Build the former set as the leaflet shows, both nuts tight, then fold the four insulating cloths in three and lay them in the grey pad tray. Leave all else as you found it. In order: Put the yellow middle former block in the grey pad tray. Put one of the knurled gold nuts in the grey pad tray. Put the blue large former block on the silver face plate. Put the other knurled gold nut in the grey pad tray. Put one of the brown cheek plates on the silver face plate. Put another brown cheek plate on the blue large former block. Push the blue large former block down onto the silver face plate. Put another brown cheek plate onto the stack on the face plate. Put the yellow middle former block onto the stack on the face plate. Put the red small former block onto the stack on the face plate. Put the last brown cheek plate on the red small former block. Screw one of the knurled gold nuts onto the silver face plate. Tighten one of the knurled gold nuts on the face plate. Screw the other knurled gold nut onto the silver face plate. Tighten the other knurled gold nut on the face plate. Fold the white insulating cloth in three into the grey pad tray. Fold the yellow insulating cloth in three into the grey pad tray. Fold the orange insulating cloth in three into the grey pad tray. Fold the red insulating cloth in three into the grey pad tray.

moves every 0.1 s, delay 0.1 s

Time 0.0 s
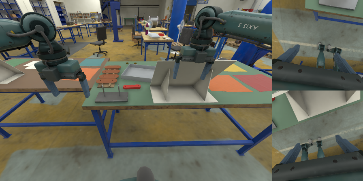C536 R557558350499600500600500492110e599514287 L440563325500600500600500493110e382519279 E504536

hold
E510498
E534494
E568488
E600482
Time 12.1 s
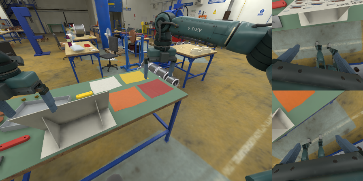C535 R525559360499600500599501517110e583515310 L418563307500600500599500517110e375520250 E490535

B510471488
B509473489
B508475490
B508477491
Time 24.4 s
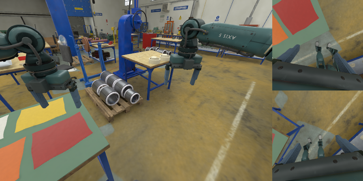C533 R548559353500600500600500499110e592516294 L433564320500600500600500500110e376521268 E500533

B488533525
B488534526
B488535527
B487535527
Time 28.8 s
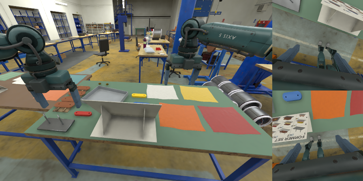C533 R548559353500600500600500499110e594516294 L433564320500600500600500500110e379521270 E500533

B499502501
hold
B501502501
B503504503
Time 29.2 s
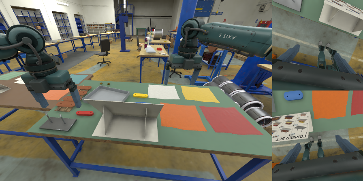C533 R548559353500600500600500499110e594516294 L433564320500600500600500500110e379521270 E500533

B504506505
B505508506
B506510507
B508512508
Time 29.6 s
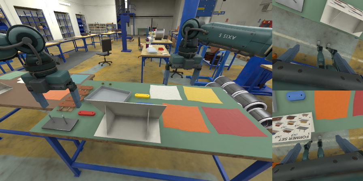C533 R548559353499600500600501499110e594516294 L433564320500600500600500500110e379521270 E500533

B509514510
B510516512
B511518513
B512520514
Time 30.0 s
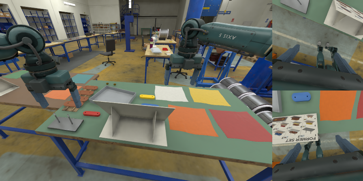C533 R548559353499600500600501499110e594516294 L433564320500600500600500500110e379521270 E500533

B513521515
B514523516
B515525517
B516526518
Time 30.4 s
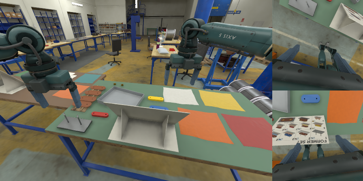C533 R548559353499600500600501499110e594516294 L433564320500600500600500500110e378521270 E500533

B517528520
B518529521
B519530522
B519532523
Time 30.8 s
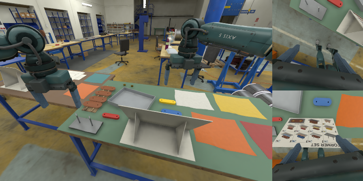C533 R548559353500600500600500499110e594516294 L433564320500600500600500500110e379521270 E500533

B520533523
B521534524
B521535525
B522537526
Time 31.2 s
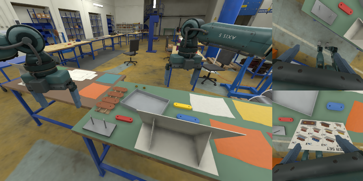C533 R548559353500600500600500499110e594516294 L433564320500600500600500500110e379521270 E500533

B523538527
B523538527
B523538527
B523539528
